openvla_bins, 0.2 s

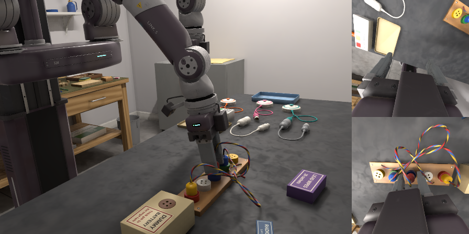R 84 102 649, 23 94 24, -38 32 -87, 36. L 54 -105 876, 6 96 29, -38 29 -88, 94. Camera 341, -6 -95 -29

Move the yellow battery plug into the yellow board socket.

126 103 121 130 126 134 97 128 128 128 128 128 128 255
